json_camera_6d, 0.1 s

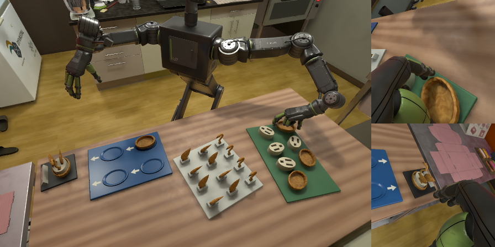R -386 -143 776, -2 68 73, -47 64 -61, 96, tips 15 -12 123, 21 106 124, 4 106 125, -13 107 122, -28 104 102. L 493 7 951, -2 69 72, 96 22 -18, 96, tips 15 10 124, 24 -101 126, 7 -103 125, -10 -40 66, -21 -39 60. Base. Camera 728, 2 -68 -73
{"right": {"position": [-0.386, -0.143, 0.776], "rotation": [0.884, 0.353, -0.308, -0.468, 0.643, -0.606], "gripper": 0.096, "thumb": [0.015, -0.012, 0.123], "index": [0.021, 0.106, 0.124], "middle": [0.004, 0.106, 0.125], "ring": [-0.013, 0.107, 0.122], "little": [-0.028, 0.104, 0.102]}, "left": {"position": [0.493, 0.007, 0.951], "rotation": [0.281, -0.692, 0.665, 0.960, 0.217, -0.179], "gripper": 0.096, "thumb": [0.015, 0.010, 0.124], "index": [0.024, -0.101, 0.126], "middle": [0.007, -0.103, 0.125], "ring": [-0.010, -0.040, 0.066], "little": [-0.021, -0.039, 0.060]}, "base": [0.000, 0.000, 0.000]}

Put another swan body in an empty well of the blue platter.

{"right": {"position": [-0.386, -0.143, 0.776], "rotation": [0.884, 0.353, -0.308, -0.468, 0.644, -0.605], "gripper": 0.096, "thumb": [0.015, -0.012, 0.123], "index": [0.021, 0.106, 0.124], "middle": [0.004, 0.106, 0.125], "ring": [-0.013, 0.107, 0.122], "little": [-0.028, 0.104, 0.102]}, "left": {"position": [0.494, 0.010, 0.954], "rotation": [0.280, -0.692, 0.666, 0.960, 0.216, -0.179], "gripper": 0.096, "thumb": [0.015, 0.010, 0.124], "index": [0.024, -0.103, 0.126], "middle": [0.007, -0.103, 0.125], "ring": [-0.010, -0.040, 0.066], "little": [-0.022, -0.039, 0.060]}, "base": [0.000, 0.000, 0.000]}
